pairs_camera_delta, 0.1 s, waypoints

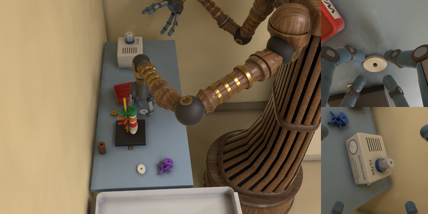R -19 -472 2067, -70 72 0, -65 -63 42, 195, tips 0 -110 179, 109 0 179, 0 109 179, -109 0 179. L -82 9 1827, 0 71 71, 85 -37 37, 53, tips 0 36 179, 37 0 179, 0 -37 179, -36 0 179. Base. Camera 1328, 0 -71 -71

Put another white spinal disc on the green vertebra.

R: position x=+0 y=+0 z=+0 thumb thumb_x=+0 thumb_y=+0 thumb_z=+0 index index_x=+0 index_y=+0 index_z=+0 middle middle_x=+0 middle_y=+0 middle_z=+0 ring ring_x=+0 ring_y=+0 ring_z=+0 | L: position x=+1 y=+9 z=+9 rotation rx=+0.4 ry=-0.6 rz=+0.1 grip=+1 thumb thumb_x=+0 thumb_y=+0 thumb_z=+1 index index_x=+0 index_y=+0 index_z=+0 middle middle_x=+0 middle_y=+0 middle_z=+0 ring ring_x=+0 ring_y=+0 ring_z=+0 | base forward=+0 left=+0 turn_left=+0.0
